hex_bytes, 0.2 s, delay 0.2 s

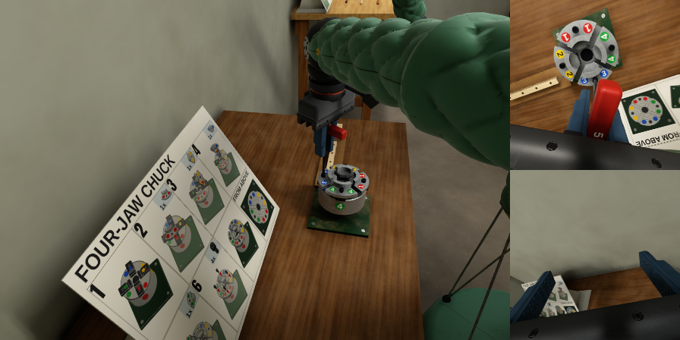R 175 108 996, -94 30 -15, -3 37 93, 110. L 109 419 600, -1 100 1, -76 0 -65, 15. Camera 1416, -5 61 79, 100 8 0

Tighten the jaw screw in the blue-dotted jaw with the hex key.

8008008008008008000007FF7F280181C805D69FF4
